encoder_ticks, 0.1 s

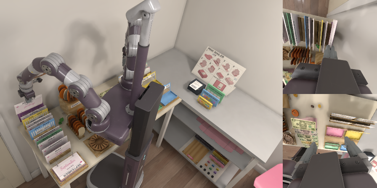R joints 58 6 13 129 0 32 -59, 207 -422 371, 0 1 -100, 1 -100 -1, 94. L joints 4 37 13 88 4 31 63, 550 217 317, 20 -2 -98, 92 -33 20, 3. Torso joints 886. Base. Camera -369 819 1434, 22 -67 -71, -89 -44 13
2711,2118,2197,3511,2053,2416,1376,94,2097,2465,2191,3055,2097,2400,2764,3,886,0,0,2048

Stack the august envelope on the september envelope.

2711,2110,2213,3504,2054,2415,1375,94,2111,2364,2222,3199,2079,2236,2763,0,887,0,0,2048
